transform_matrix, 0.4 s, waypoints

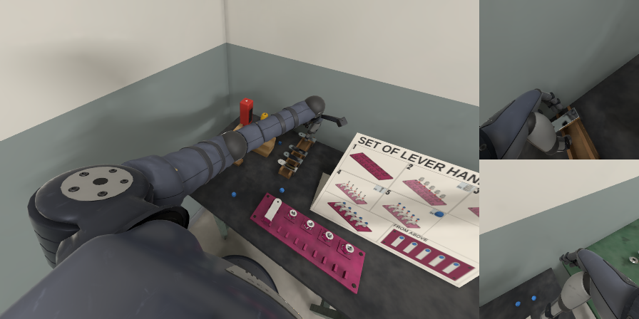R 617 -614 1127, 38 57 -73, 70 -69 -17, 96, tips 15 -12 123, 21 106 124, 4 106 125, -13 107 122, -28 104 102. L 741 89 947, 0 0 -100, -100 5 0, 54, tips 15 -12 124, 24 -81 125, 7 -81 125, -10 -40 66, -21 -40 59. Base. Head 35 52. Camera 112 43 1458, 50 35 -79, 57 -82 0
right matrix: 0.601 0.705 0.378 0.617 0.453 -0.689 0.565 -0.614 0.659 -0.168 -0.733 1.127; gripper: 0.096; thumb: 0.015 -0.012 0.123; index: 0.021 0.106 0.124; middle: 0.004 0.106 0.125; ring: -0.013 0.107 0.122; little: -0.028 0.104 0.102
left matrix: -0.047 -0.999 0.001 0.741 -0.999 0.047 -0.004 0.089 0.003 -0.001 -1.000 0.947; gripper: 0.054; thumb: 0.015 -0.012 0.124; index: 0.024 -0.081 0.125; middle: 0.007 -0.081 0.125; ring: -0.010 -0.040 0.066; little: -0.021 -0.040 0.059
base: 0.000 0.000 0.000
head: 0.611 0.910

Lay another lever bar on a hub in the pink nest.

right matrix: 0.601 0.705 0.378 0.617 0.453 -0.689 0.565 -0.613 0.659 -0.168 -0.734 1.128
left matrix: -0.047 -0.999 0.001 0.748 -0.999 0.047 -0.003 0.088 0.003 -0.001 -1.000 0.926; gripper: 0.039; thumb: 0.015 -0.020 0.124; index: 0.024 -0.073 0.125; middle: 0.007 -0.073 0.125; little: -0.022 -0.040 0.059
